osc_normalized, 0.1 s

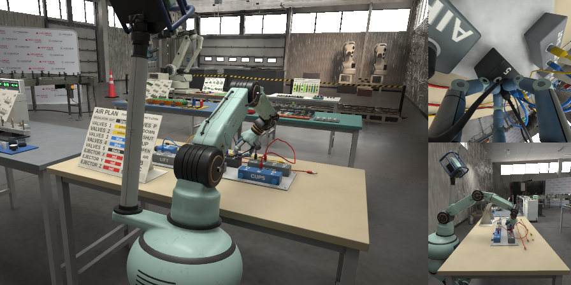R 574 107 66, -14 57 -81, -27 77 58, 8, tips 0 -8 129, 12 7 133, -13 5 134. Base. Camera -805 -393 510, 88 40 -25, 42 -91 3

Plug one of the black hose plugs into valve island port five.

[-0.002, 0.005, 0.006, 0.000, 0.000, 0.000, 0.95, 0.000, -0.031, 0.012, 0.038, 0.025, 0.019, -0.037, 0.019, 0.019, 0.000, 0.000, 0.000]
